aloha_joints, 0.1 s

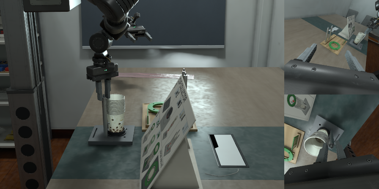R joints 69 47 -123 134 -61 -43 42, 255 -303 187, 0 0 -100, -79 -61 0, 24. L joints 53 74 -109 101 16 33 -127, 427 324 284, 40 -86 -31, -91 -42 2, 88. Torso joints 935. Base. Camera 352 -1556 625, 4 94 -33, 100 -4 -1
[0.930, 1.283, -1.910, 1.763, 0.275, 0.571, -2.214, 0.80, 1.205, 0.828, -2.141, 2.336, -1.069, -0.744, 0.733, 0.22, 0.935, 0.000, 0.000, 0.000]

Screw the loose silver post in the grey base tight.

[0.929, 1.283, -1.911, 1.763, 0.275, 0.571, -2.215, 0.80, 1.192, 0.834, -2.121, 2.337, -1.084, -0.745, 0.219, 0.22, 0.935, 0.000, 0.000, 0.000]
